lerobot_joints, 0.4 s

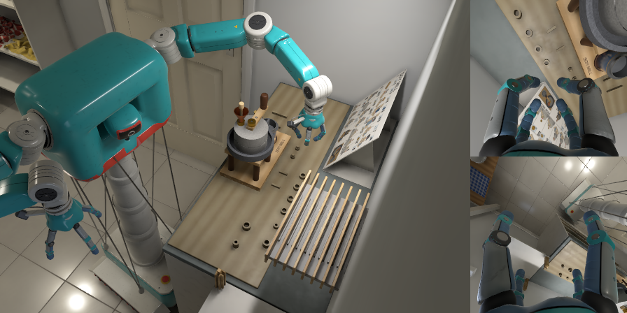R joints 66 91 -37 124 -67 104 144, 328 -360 372, 0 0 -100, 0 100 0, 126, tips 0 -73 123, 72 0 123, 0 72 123, -72 0 123. L joints 90 63 -96 69 -72 77 -134, 555 399 234, 0 0 -100, -91 -42 0, 40, tips 0 27 123, 27 0 123, 0 -27 123, -27 0 123. Torso joints 590. Base. Camera 952 -543 1279, -39 52 -76, 79 61 1
{"right_j1.pos": 65.5, "right_j2.pos": 91.3, "right_j3.pos": -37.5, "right_j4.pos": 124.0, "right_j5.pos": -67.2, "right_j6.pos": 103.9, "right_j7.pos": 143.6, "right_grip.pos": 100, "right_thumb_x.pos": 0.0, "right_thumb_y.pos": -72.6, "right_thumb_z.pos": 123.2, "right_index_x.pos": 72.4, "right_index_y.pos": 0.0, "right_index_z.pos": 123.3, "right_middle_x.pos": 0.0, "right_middle_y.pos": 72.4, "right_middle_z.pos": 123.3, "right_ring_x.pos": -72.4, "right_ring_y.pos": 0.0, "right_ring_z.pos": 123.3, "left_j1.pos": 89.7, "left_j2.pos": 63.0, "left_j3.pos": -96.3, "left_j4.pos": 69.1, "left_j5.pos": -72.1, "left_j6.pos": 77.2, "left_j7.pos": -134.3, "left_grip.pos": 32, "left_thumb_x.pos": 0.0, "left_thumb_y.pos": 26.5, "left_thumb_z.pos": 123.2, "left_index_x.pos": 26.7, "left_index_y.pos": 0.0, "left_index_z.pos": 123.3, "left_middle_x.pos": 0.0, "left_middle_y.pos": -26.9, "left_middle_z.pos": 123.5, "left_ring_x.pos": -26.8, "left_ring_y.pos": 0.0, "left_ring_z.pos": 123.2, "t1.pos": 590.2, "forward.pos": 0.0, "left.pos": 0.0, "turn_left.pos": 0.0}

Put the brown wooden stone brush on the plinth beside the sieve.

{"done": true}
